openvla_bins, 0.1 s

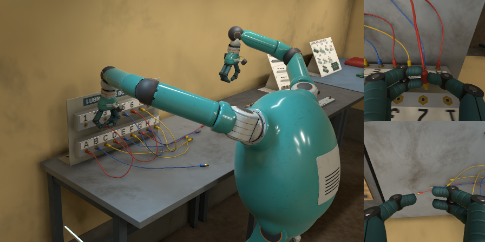R 232 -193 2078, -8 92 39, -68 23 -69, 24, tips 0 -21 129, 12 20 130, -12 20 130. L -319 26 1774, -16 88 45, -67 24 -71, 5, tips 0 12 129, 12 -11 130, -12 -9 131. Base. Camera 861, 5 -93 -36

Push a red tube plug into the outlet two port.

128 128 128 128 128 128 49 128 128 128 128 128 128 128 128 128 125 127 130 127 136 129 0 128 128 128 128 128 128 128 128 128 128 128 128
